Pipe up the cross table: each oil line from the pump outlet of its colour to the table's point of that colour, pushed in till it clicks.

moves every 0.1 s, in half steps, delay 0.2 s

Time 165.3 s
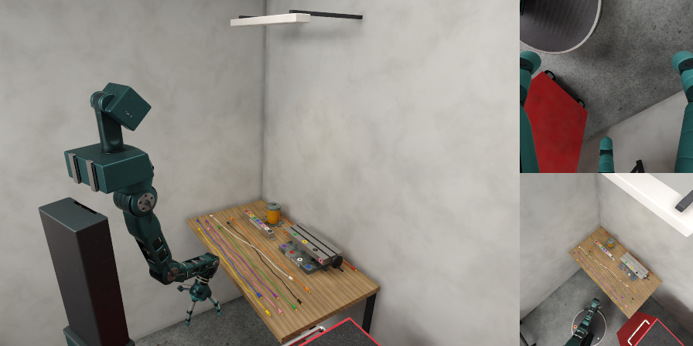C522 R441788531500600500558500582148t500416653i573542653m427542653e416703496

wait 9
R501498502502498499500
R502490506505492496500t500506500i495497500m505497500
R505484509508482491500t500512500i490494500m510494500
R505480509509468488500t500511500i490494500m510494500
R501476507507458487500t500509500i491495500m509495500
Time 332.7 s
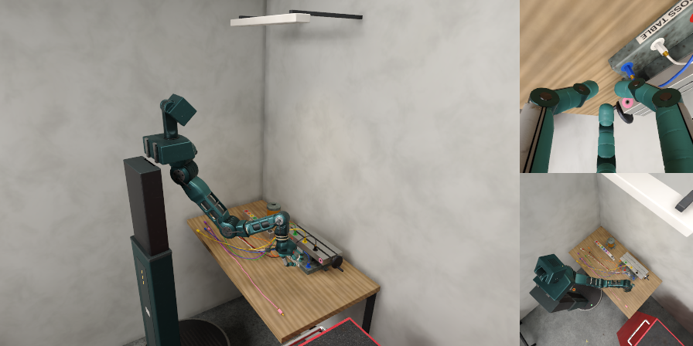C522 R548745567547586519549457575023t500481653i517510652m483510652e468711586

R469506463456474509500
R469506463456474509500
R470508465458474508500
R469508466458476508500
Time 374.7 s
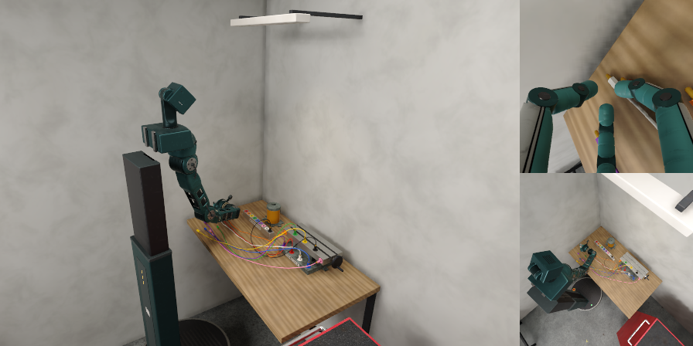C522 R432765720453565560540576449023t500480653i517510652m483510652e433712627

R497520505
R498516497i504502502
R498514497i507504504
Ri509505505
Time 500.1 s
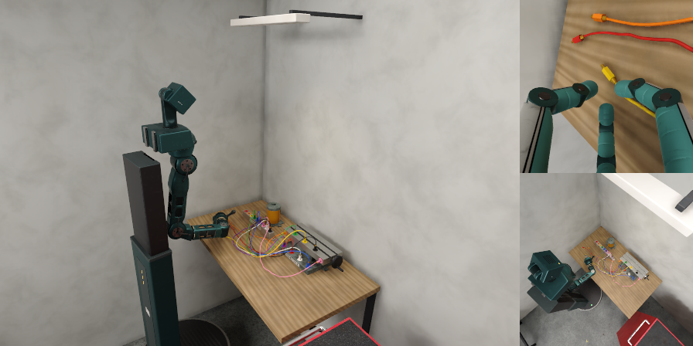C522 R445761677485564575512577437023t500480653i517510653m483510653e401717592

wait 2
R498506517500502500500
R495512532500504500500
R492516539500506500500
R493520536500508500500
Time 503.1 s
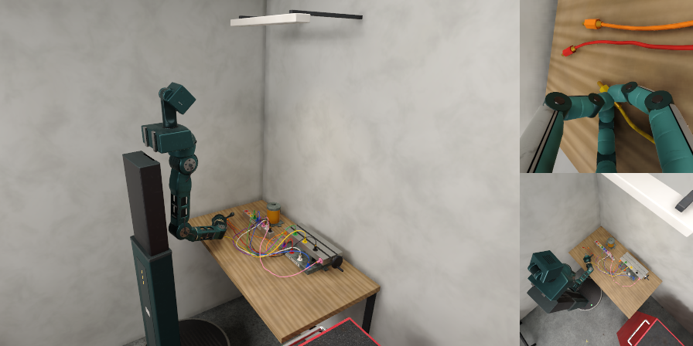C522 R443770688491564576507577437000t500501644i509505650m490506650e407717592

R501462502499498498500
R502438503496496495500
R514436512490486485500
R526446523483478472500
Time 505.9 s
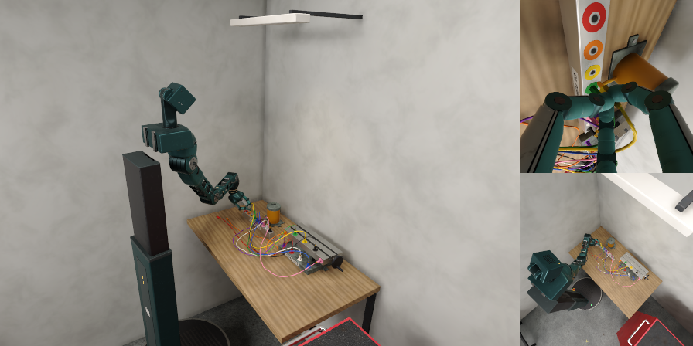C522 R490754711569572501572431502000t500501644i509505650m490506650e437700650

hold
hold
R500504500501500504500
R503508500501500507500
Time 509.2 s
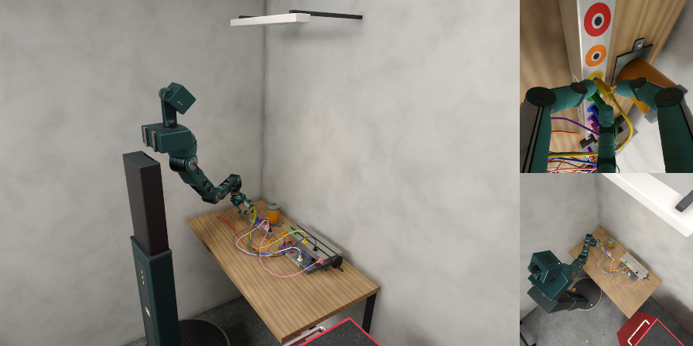C522 R491755711567575502575433502027t500478652i519511653m481511652e438699650

Ri478487486m522487486
Ri479488484m521488484
Ri480488483m520488483
hold
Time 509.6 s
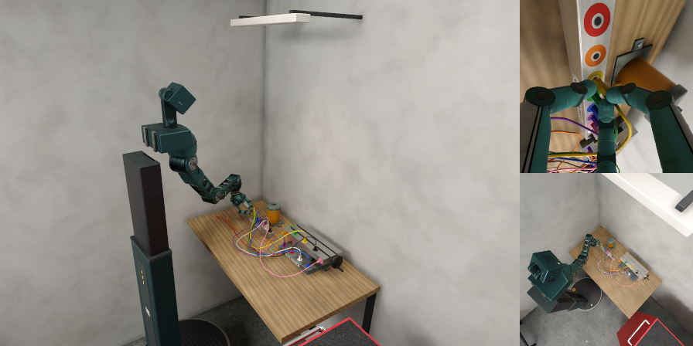C522 R491755711567575502575433502009t500478652i507504648m492505648e438699650

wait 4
R499506498
R499512498
R499518498
R499524498
R499528498
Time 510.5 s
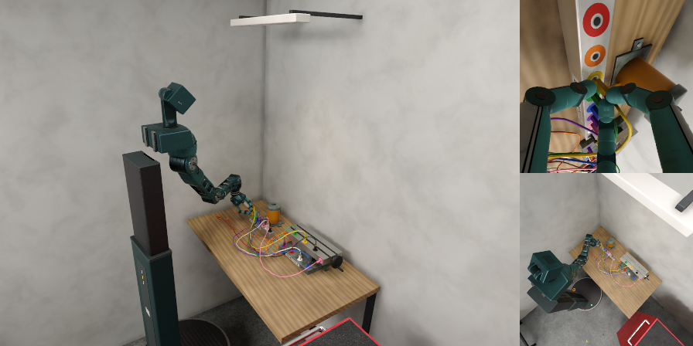C522 R491756711567574502574433501010t500478652i507504648m492505648e438699650

R499532498
hold
hold
R502510499t500502500i500500501m499500501
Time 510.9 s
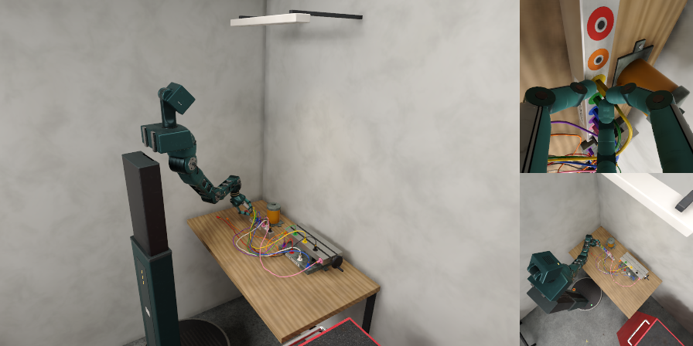C522 R491757711568573502573432501010t500478652i508504648m492505647e438698650

R500496497i513507506m488507506
R502494499i515508506m486508507
R503494500i515509506
Ri503502501m498501501
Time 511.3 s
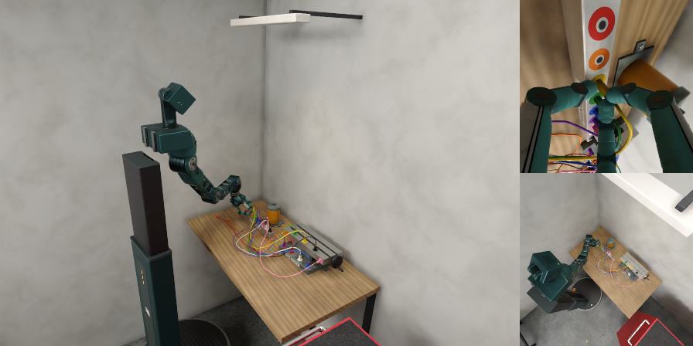C522 R491757711567574502574433502017t500480652i513507651m487508651e438699650

R496494498i497498499m502499499
R482474499m503498498
R466452499501500502500m502499499
R453440499506506511500
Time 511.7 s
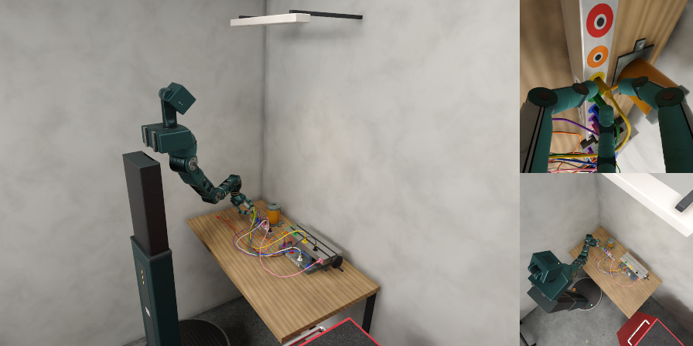C522 R490755710567575502575433502026t500480652i519511653m481511653e438699650

R448440492513512520500
R459458489519518528500
R473482488521522534500
R483498488523524536500
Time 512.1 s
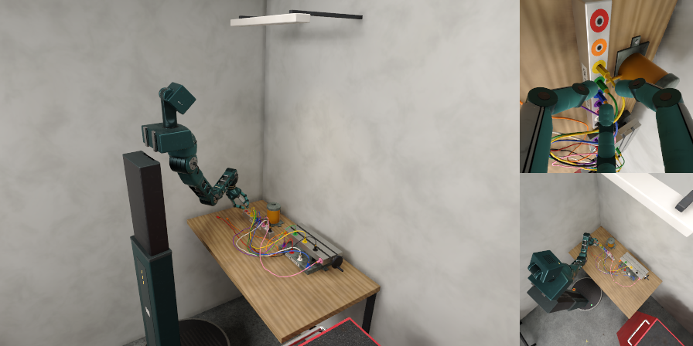C522 R480743710559581504581441493024t500480652i518510653m482510653e436702647

R486502488524524537500
R486506485524522537500
R486506485523522536500
R485508484524524534500
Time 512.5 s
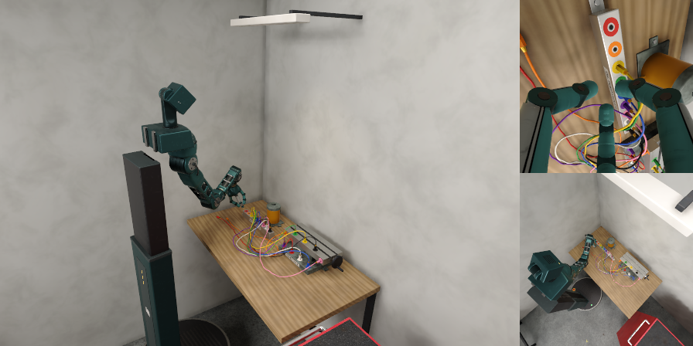C522 R476743707537592510590468471024t500480652i518510653m483510653e439705640

R486508483524524537500
R489508483524522537500
R489508483523522536500
R486510483523522536500
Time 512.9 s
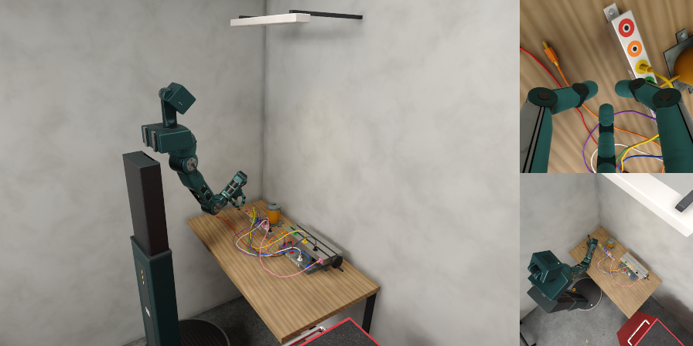C522 R472744704514596523588499452024t500480652i518510653m483510653e441708632

R485510484523522536500
R485510484524524537500
R484512482523524536500
R484514482523524536500
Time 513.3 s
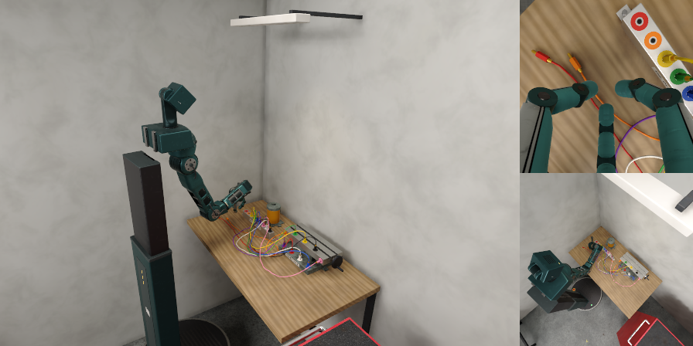C522 R468746701494592538575530441024t500480652i518510653m483510653e439712622

R485516484523524536500
R483518485523524536500
R480522488523524536500
R478536494521524534500
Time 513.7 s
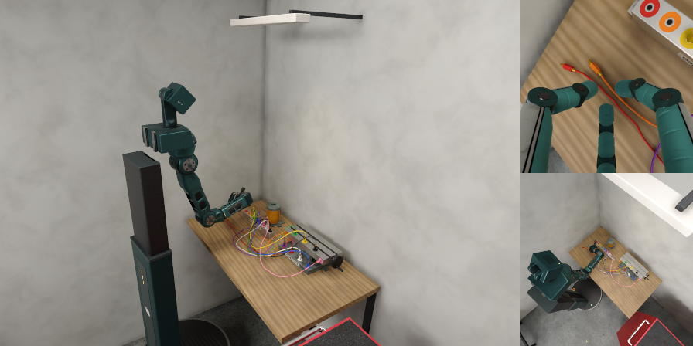C522 R465749698478580555552557437024t500480652i518510653m483510653e433715614

R478548502519522531500
R482552509512514519500
R488546514
R494526512501500502500
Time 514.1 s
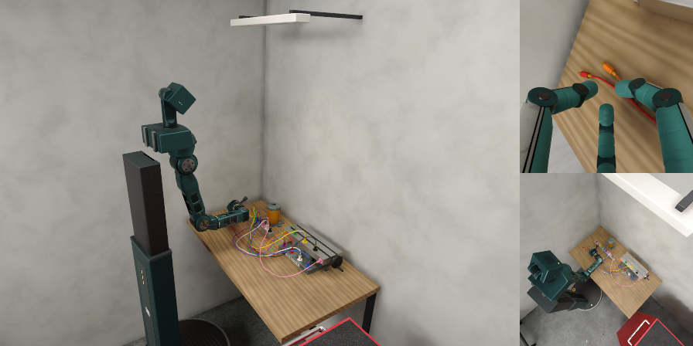C522 R460757698471565570526576440024t500480652i518510653m483510653e429717610

hold
hold
hold
hold
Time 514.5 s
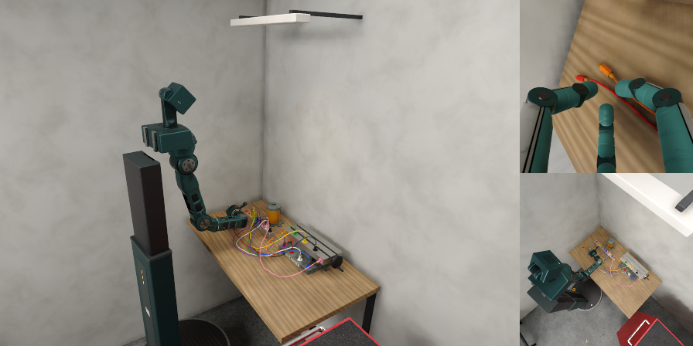C522 R459761700471564571524577441024t500480652i518510653m483510653e430716611

R495506519500498500500
R488512537500496500500
R487516545500492500500
R488520543500492500500
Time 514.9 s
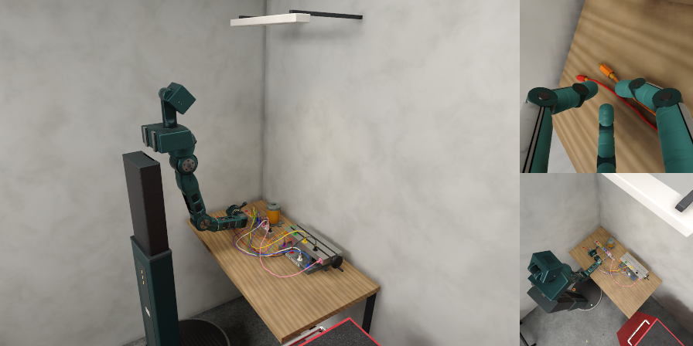C522 R458762702470564571524577441024t500480652i518510653m483510653e431716613

R490526536500492500500
R491530527500492500500
R494524518500494500500
R498516507
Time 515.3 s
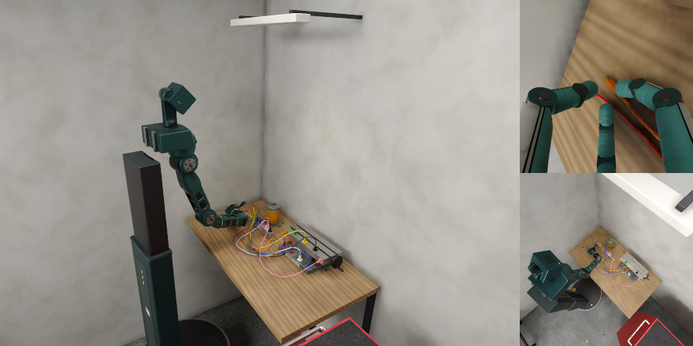C522 R455767710466564569528577443024t500480652i518510653m483510653e438713622

R500510500
hold
R500506500499500498500
R500506500
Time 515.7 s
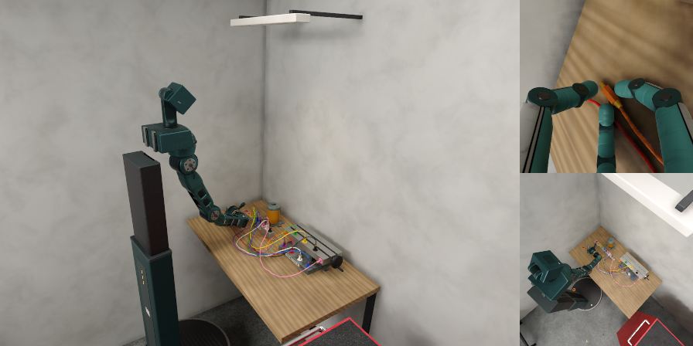C522 R455770712464563569529577443023t500480652i517510652m483510652e440711624

hold
hold
R500508500t500504500i496498500m504498500
R500510500
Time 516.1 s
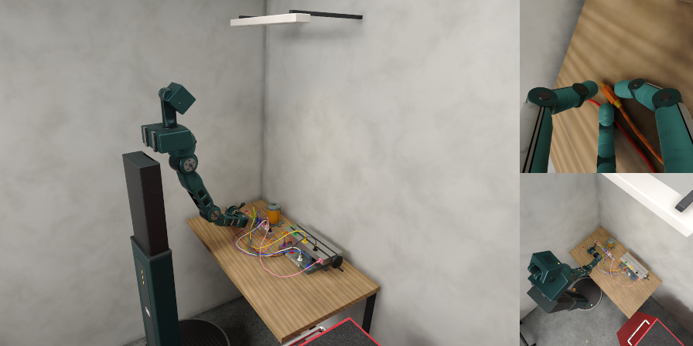C522 R455770712465564568529577443022t500480652i517510652m483510652e440711624

R500510500t500504500i496498500
R500510500t500504500i496498500m503498500
Rt500504500i501500500m499501500
Rt500504500
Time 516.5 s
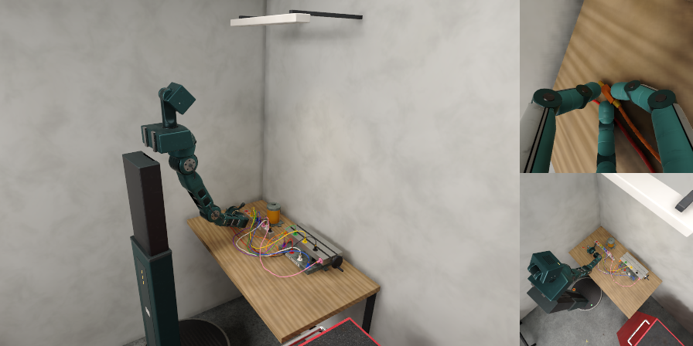C522 R455770712465564568529577443013t500485652i512507652m487507652e440711624

R501508502t500508496i488493494m511494494
Rt500520487i472484480m527484481
R500506500t500530476i461477462m539478463
Rt500526478i459477456m541477458
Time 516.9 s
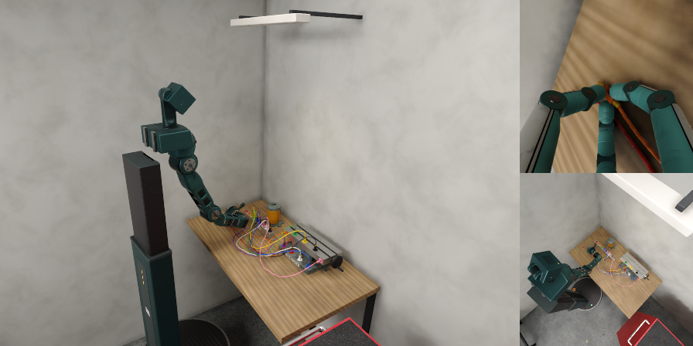C522 R455770712465564568529577443002t500496648i510506651m489506650e441711624

Rt500522481
Rt500521482
R500504500
R500500500
R500492500
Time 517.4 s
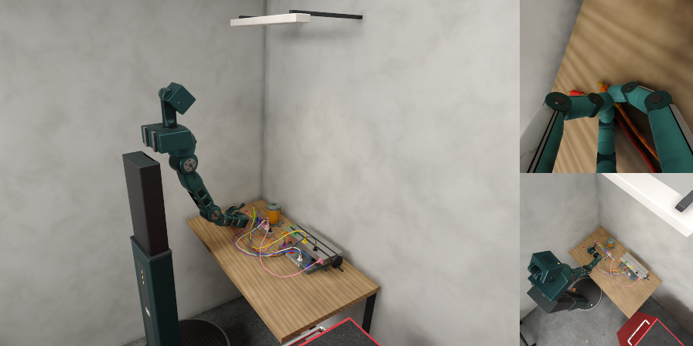C522 R455770712465564568529577443000t500501645i509505650m490506650e440711624

R501474502
R501454502499498498500
R505440503493492488500
R515434509489486476500
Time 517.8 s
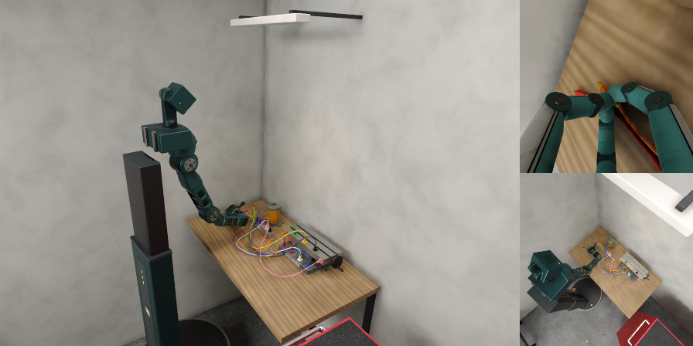C522 R455765712465565568530576443000t500501645i509505650m490506650e438713622

R520446512483482468500
R523466513480478465500
R523476513479478463500
R523480510479478463500
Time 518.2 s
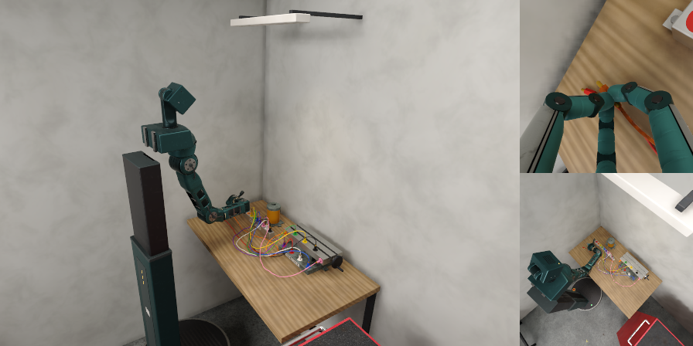C522 R459755714473579555553560440000t500501645i509505650m490506650e438712624

R522482508479478463500
R522484508479478463500
R520486510479478463500
R520486510479478463500
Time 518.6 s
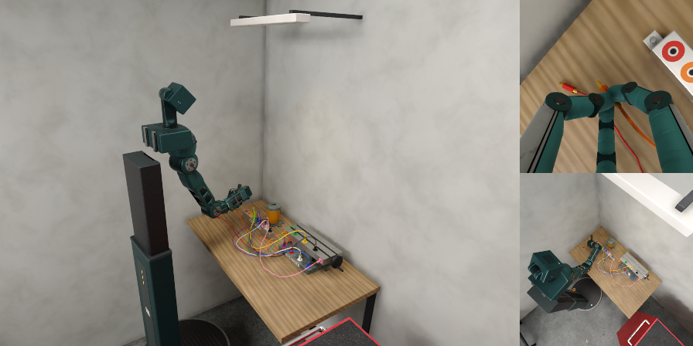C522 R464751715489591539575534443000t500501645i509505650m490506650e442708632

R520488510479480463500
R519488508478480462500
R518488506478480462500
R519488505479480463500
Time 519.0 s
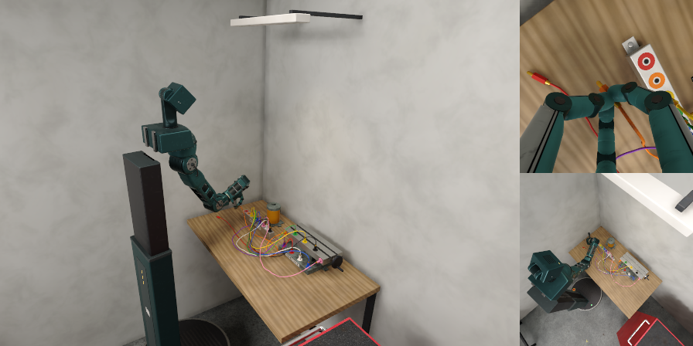C522 R469749717510597524588502453000t500501645i509505650m490506650e442703641

R519490505477480464500
R519490505476480463500
R519490505478480462500
R520494502479480463500
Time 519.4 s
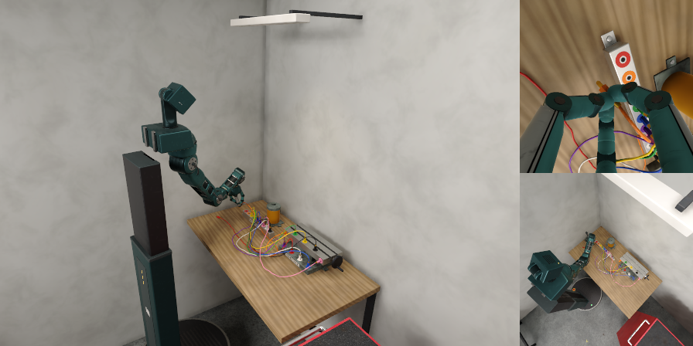C522 R474746718534593511591471469000t500501644i509505650m490506650e440699648

R521496504479480463500
R522504503476480463500
R527520502477480464500
R531538501480482468500
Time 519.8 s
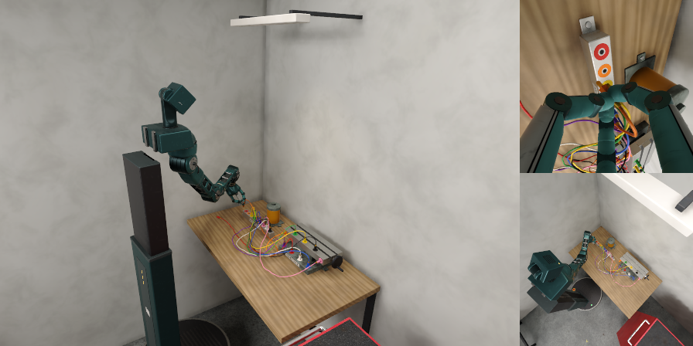C522 R479746718557582504582443489000t500501644i509505650m490506650e437697653

R527548499488488479500
R520544500
R512526499
hold
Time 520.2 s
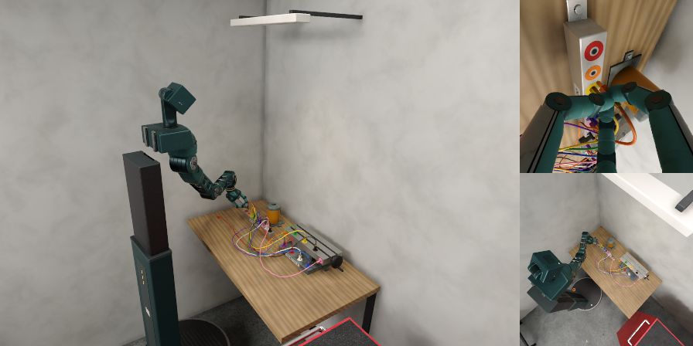C522 R485754718569572502572431502000t500501645i509505650m490506650e435695656

hold
hold
R500504500
R503510500499500498500
R503510500
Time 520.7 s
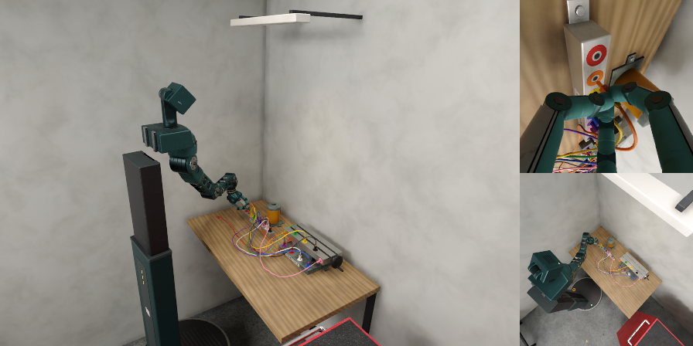C522 R486755718569572502572431502000t500501645i509505650m490506650e436695656

R500508500
R500506500
R500506500
R499510498
